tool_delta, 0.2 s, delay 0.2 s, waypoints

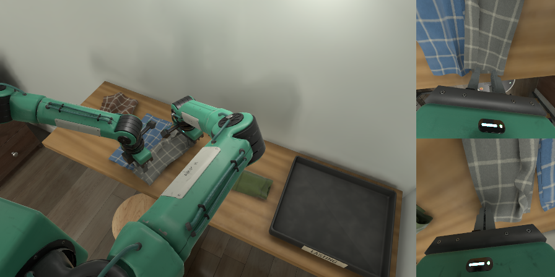R -66 913 654, 5 100 4, -73 1 68, 2. L -235 877 527, 1 100 -1, 73 -1 -68, 26. Base. Camera 927, 0 80 60, 100 0 0

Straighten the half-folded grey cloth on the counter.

R500499502500500500501 L502456501500500501500 B500500500
